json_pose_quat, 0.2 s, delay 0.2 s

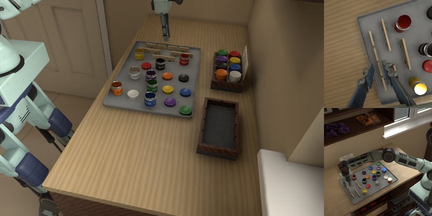R 517 506 84, 14 -1 -99, -7 -100 0, 26. Base. Camera 613 -589 637, -7 72 -69, 99 12 3
{"arm": {"position": [0.517, 0.506, 0.084], "rotation": [0.001, 0.997, -0.035, 0.073], "gripper": 0.026}, "base": [0.000, 0.000, 0.000]}

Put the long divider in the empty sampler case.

{"arm": {"position": [0.516, 0.505, 0.056], "rotation": [-0.001, 0.999, -0.030, 0.023], "gripper": 0.019}}
